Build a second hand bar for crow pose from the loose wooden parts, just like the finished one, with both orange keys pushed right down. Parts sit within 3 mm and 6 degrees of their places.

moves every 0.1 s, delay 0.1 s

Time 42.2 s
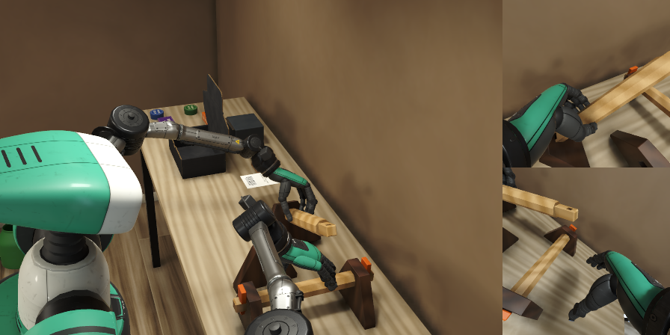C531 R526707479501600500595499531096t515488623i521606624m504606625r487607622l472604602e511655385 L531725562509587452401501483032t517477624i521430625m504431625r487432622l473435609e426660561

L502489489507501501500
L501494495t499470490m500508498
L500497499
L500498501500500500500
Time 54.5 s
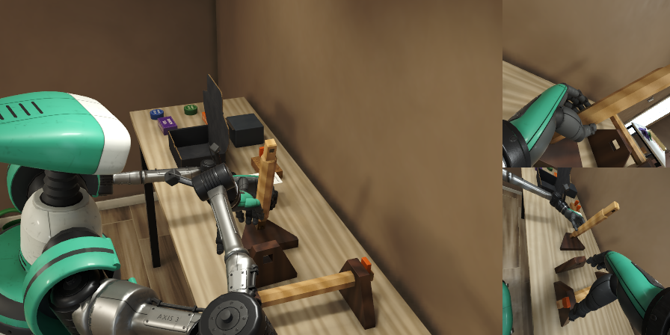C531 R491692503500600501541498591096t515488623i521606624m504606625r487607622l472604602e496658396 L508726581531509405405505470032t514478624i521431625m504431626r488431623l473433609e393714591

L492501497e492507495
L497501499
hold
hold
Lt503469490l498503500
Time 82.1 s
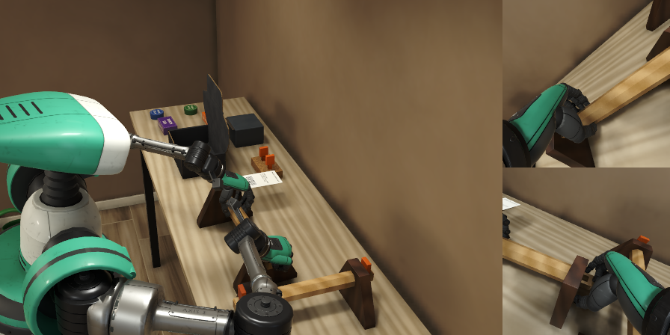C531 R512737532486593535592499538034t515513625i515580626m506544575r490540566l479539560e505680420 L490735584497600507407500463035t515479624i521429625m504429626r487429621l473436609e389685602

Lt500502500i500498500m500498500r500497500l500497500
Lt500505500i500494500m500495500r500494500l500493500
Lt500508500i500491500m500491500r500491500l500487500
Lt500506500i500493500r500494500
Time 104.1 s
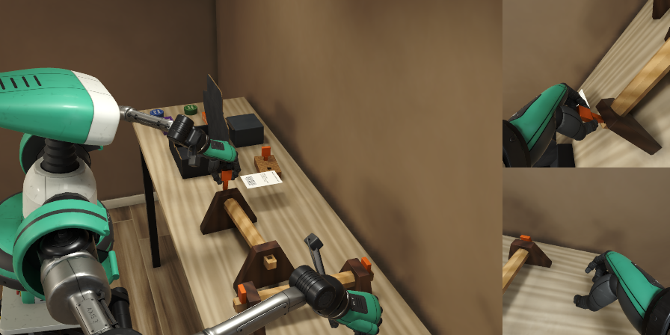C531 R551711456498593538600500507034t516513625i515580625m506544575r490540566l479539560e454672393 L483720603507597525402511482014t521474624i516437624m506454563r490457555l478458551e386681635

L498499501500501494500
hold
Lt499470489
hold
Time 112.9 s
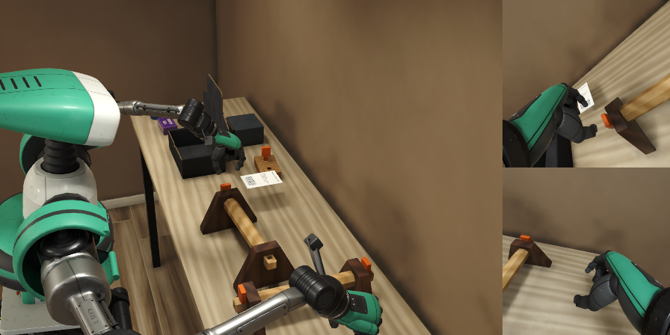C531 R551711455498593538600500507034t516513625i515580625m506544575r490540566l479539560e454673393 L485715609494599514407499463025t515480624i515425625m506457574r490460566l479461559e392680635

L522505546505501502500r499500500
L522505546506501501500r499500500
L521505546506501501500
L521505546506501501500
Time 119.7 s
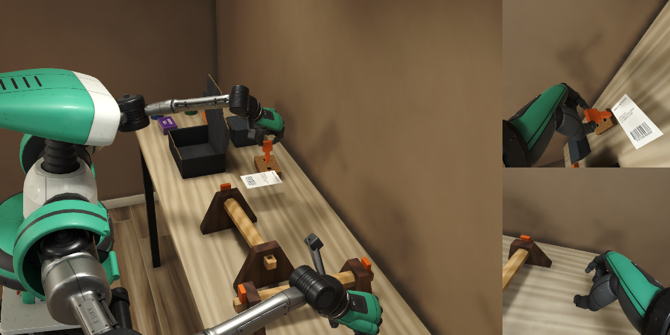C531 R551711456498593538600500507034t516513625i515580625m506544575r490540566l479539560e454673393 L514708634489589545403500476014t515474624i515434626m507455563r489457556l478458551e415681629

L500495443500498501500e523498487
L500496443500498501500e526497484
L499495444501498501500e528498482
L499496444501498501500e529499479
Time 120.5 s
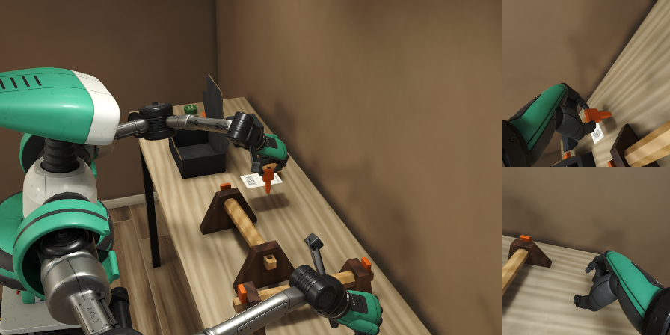C531 R551711456498593538600500507034t516513625i515580625m506544575r490540566l479539560e454672393 L513704584485588545404499470014t515474624i515434626m507455563r489457556l478458551e437681613

L499495443e526474467
L499495444500498501500e523469465
L499495444e520469462
L498496444500498500500e517469458
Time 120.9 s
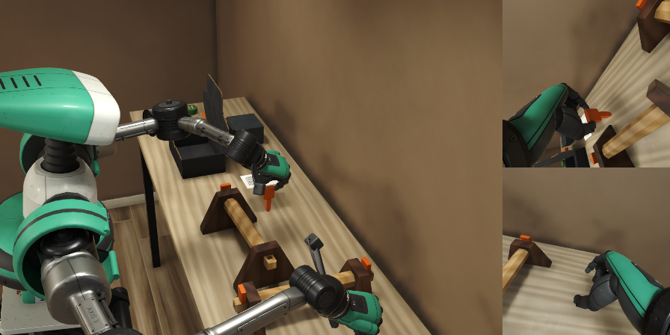C531 R551711456498593538600500507034t516513625i515580625m506544575r490540566l479539560e454672393 L512702556483587546405498467014t515474624i515434626m507455563r489457556l478458551e451668594

L499496444500498500500e514467452
L499498447500498500500e510478454
L498510459500499500500e508496464
L498523474
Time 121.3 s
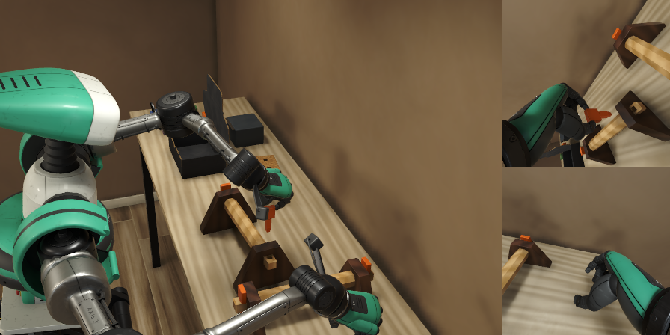C531 R551711456498593538600500507034t516513625i515580625m506544575r490540566l479539560e454672393 L512701535481587546406499465014t515474624i515434626m507455563r489457556l478458551e455659579

L499525489
L500519498
L499510501
L499503500
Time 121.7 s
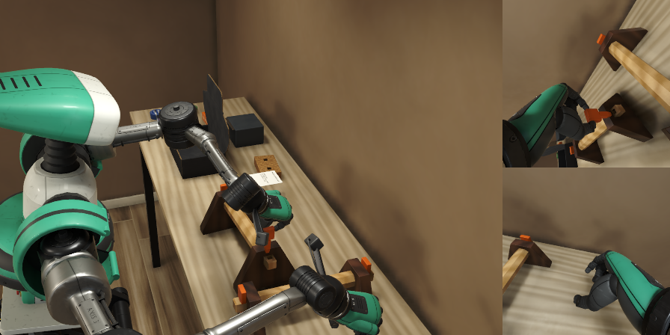C531 R551711456498593538600500507034t516513625i515580625m506544575r490540566l479539560e454672393 L512711528481587546406498465014t515474624i515434626m507455563r489457556l478458551e457663573

hold
hold
hold
L503500502499502500500
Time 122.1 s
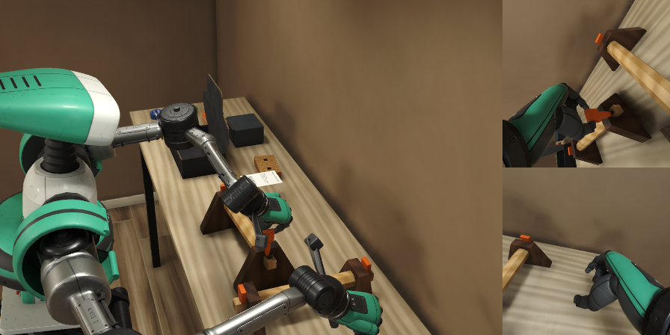C531 R551711455498593538600500507034t516513625i515580625m506544575r490540566l479539560e454672393 L511712528481587546406498465014t515474624i515434626m507455563r489457556l478458551e457664573

L504501503499505500500
L503503503500504499500
L501505502500502499500
hold
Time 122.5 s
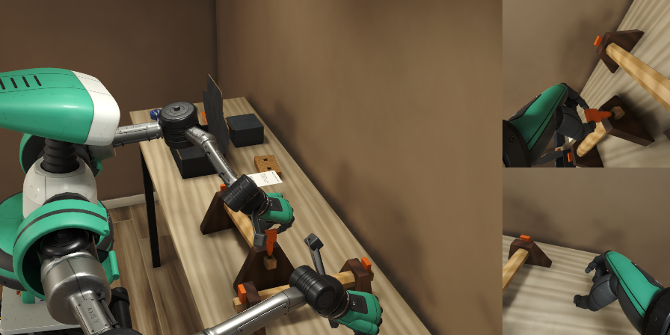C531 R551711456498593538600500507034t516513625i515580625m506544575r490540566l479539560e454672393 L513713529484587546405499469014t515474624i515434626m507455563r489457556l478458551e456664575

L500501500
hold
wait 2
L500501500500501500500
L500504501
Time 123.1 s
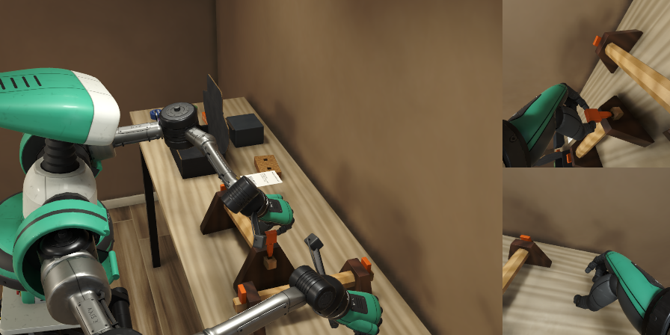C531 R551711456498593538600500507034t516513625i515580625m506544575r490540566l479539560e454672393 L513714529485587546404499470014t515474624i515434626m507455563r489457556l478458551e456665575

L500506501499501501500
L499507501
L499510501
L500513501
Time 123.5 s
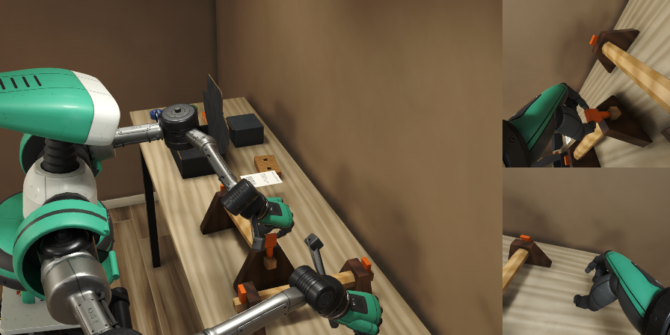C531 R551711456498593538600500507034t516513625i515580625m506544575r490540566l479539560e454672393 L513716530484588546404498471014t515474624i515434626m507455563r489457556l478458551e456666576

L500514501499500499500
L499513502498500499500e499503505
L498514502497500499500t500487496
L499513502497501499500
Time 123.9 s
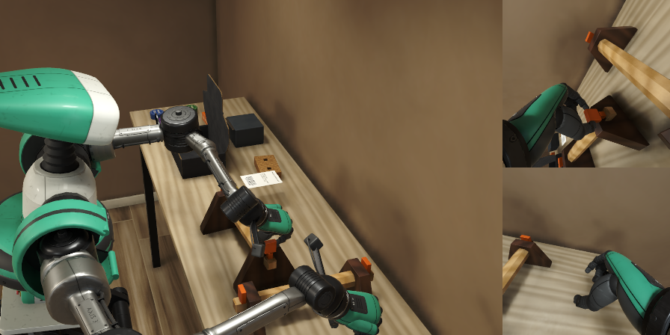C531 R551711456498593538600500507034t516513625i515580625m506544575r490540566l479539560e454672393 L513722530485589544404498471014t516474624i515434626m507455563r489457556l478458551e456668577

L500511501
L500507500499500500500
L499504500499500500500
hold
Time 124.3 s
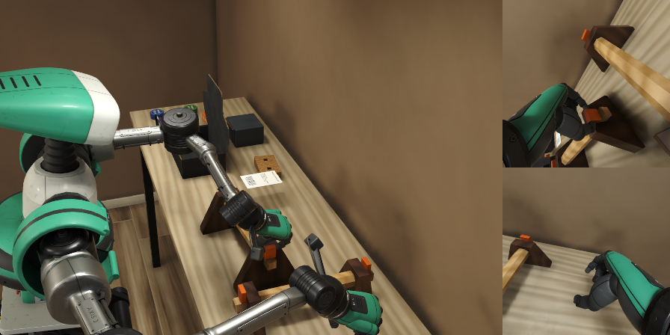C531 R551711456498593538600500507034t516513625i515580625m506544575r490540566l479539560e454672393 L513726531486590542404498471014t516474624i515434625m507455563r489457556l478458551e456670579

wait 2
Lt499493499i501507498
Lt500499500i500500501
Lt500501500i500499500
Lt500501500i500499500
Lt500502500i500498499
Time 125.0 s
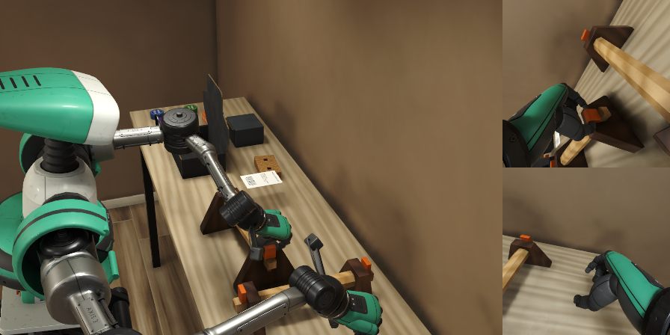C531 R551711455498593538600500507034t516513625i515580625m506544575r490540566l479539560e454672393 L513726530486590541404498472016t515475624i515432626m507455563r489457556l478458551e456670579

Lt500503500i500497500
Lt500510500i500490500m500501504r500502504l501502502
Lt500513500m500502507r500501504l500501503
Lt500513500i500494499m499501509r500502507l501502506
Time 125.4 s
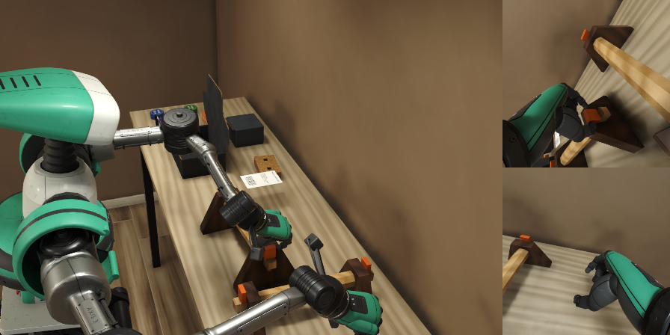C531 R551711456498593538600500507034t516513625i515580625m506544575r490540566l479539560e454672393 L513726530486590541404498472023t515479624i515426626m507456564r490458557l478459552e456670579

Lt500510500r500500504l500501504
Lt500502501m500499505r500500504
Lt500496500r500500502l500500502
L500496500t500494500m500500502r500500502
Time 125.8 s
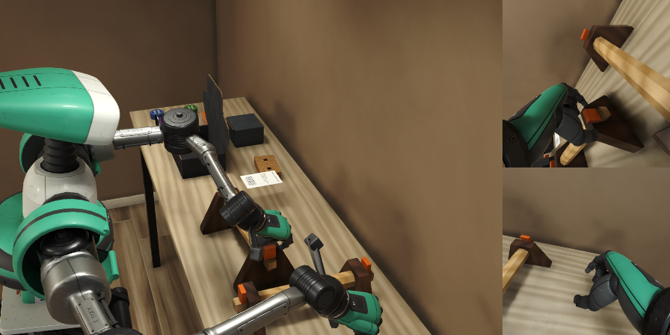C531 R551711456498593538600500507034t516513625i515580625m506544575r490540566l479539560e454672393 L512726531486590541404498472035t515489624i515423625m506457573r490459563l478460557e456670579

L500489500i500500501r500500502l501500502
L500479500
L499466501r500501501
L493461507498500499500e495480512
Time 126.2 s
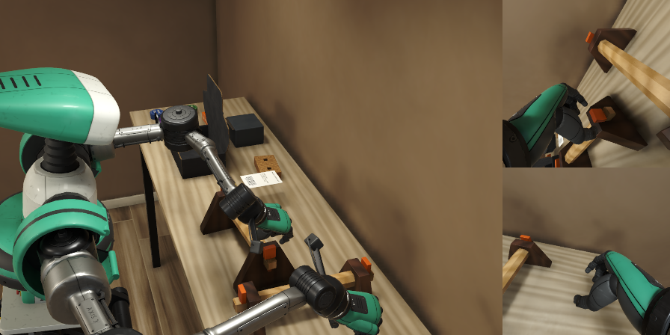C531 R551711456498593538600500507034t516513625i515580625m506544575r490540566l479539560e454672393 L513720531486590541404498472030t515484624i515422626m506457574r490459565l479461559e456668580

L482463518495500498500r500501501e487471529
L473468528493500498500e478466542
L467472534492500498500e471472549
L466477534492499498500e469486549
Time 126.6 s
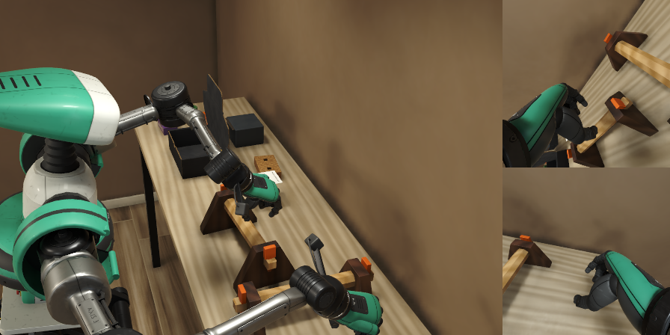C531 R551711455498593538600500507034t516513625i515580625m506544575r490540566l479539560e454672393 L504705539489593534404499472029t515484624i515422626m506457574r490460566l479461559e450657591

L468479532492499498500e469494544
L474482526494500499500
L482488518496500500500
L491493510497500500500
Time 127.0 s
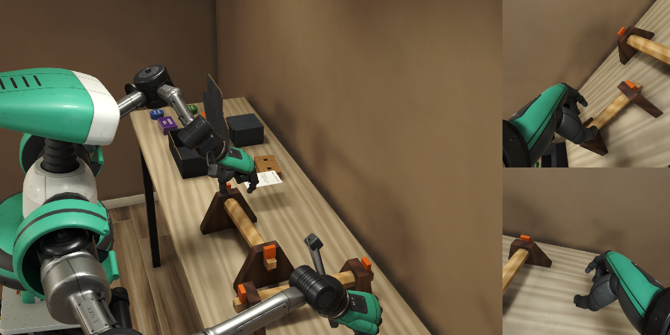C531 R551711456498593538600500507034t516513625i515580625m506544575r490540566l479539560e454672393 L492696551493597524404500472029t515484624i515422626m506457574r490460566l479461559e437653610

L497498504
hold
L500500500
hold
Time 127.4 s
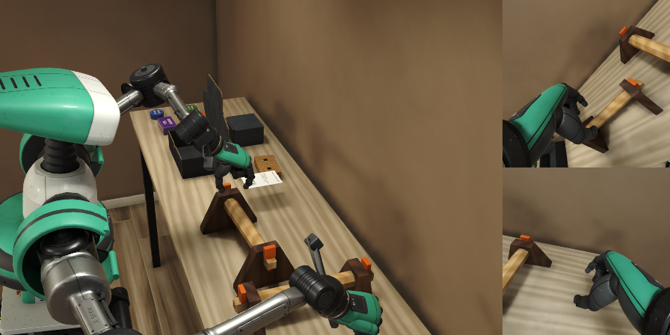C531 R551711456498593538600500507034t516513625i515580625m506544575r490540566l479539560e454672393 L490696553493597522404499472029t515484624i515422626m506457574r490460566l479461559e434653613

hold
hold
hold
hold
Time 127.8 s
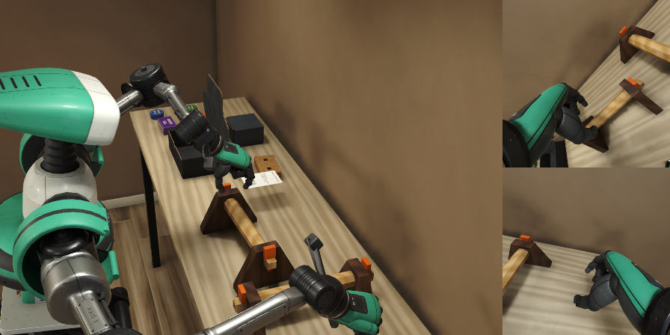C531 R551711456498593538600500507034t516513625i515580625m506544575r490540566l479539560e454672393 L490696553492597522404499472029t515484624i515422626m506457574r490460566l479461559e434653613

hold
hold
hold
hold
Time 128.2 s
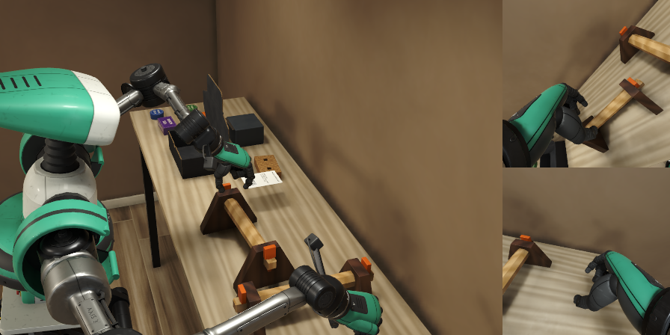C531 R551711456498593538600500507034t516513625i515580625m506544575r490540566l479539560e454672393 L490696553492597522404499472029t515484624i515422626m506457574r490460566l479461559e434653613

done
